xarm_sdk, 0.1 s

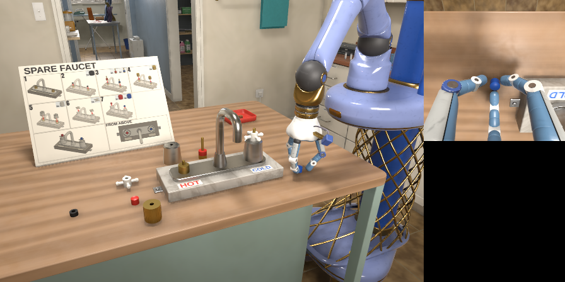R 526 246 858, 1 0 -100, 86 -51 0, 28, tips 0 -24 146, 18 10 145, -19 11 145. Base. Camera 1046 881 1290, -34 -84 -41, -93 38 -1
arm.set_servo_cartesian([526.0, 246.1, 858.0, 179.7, -0.2, 59.6])
arm.set_gripper_position(169)
arm.move_thumb(0.0, -23.5, 145.6)
arm.move_index(18.0, 10.0, 145.3)
arm.move_middle(-19.3, 11.1, 145.1)
base.move(0.0, 0.0, 0.0)

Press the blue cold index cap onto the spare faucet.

arm.set_servo_cartesian([526.1, 246.2, 854.8, 179.7, -0.2, 59.6])
arm.set_gripper_position(175)
arm.move_thumb(0.0, -24.0, 146.3)
arm.move_index(18.0, 10.0, 146.3)
arm.move_middle(-19.3, 11.1, 146.1)
base.move(0.0, -0.1, 0.0)
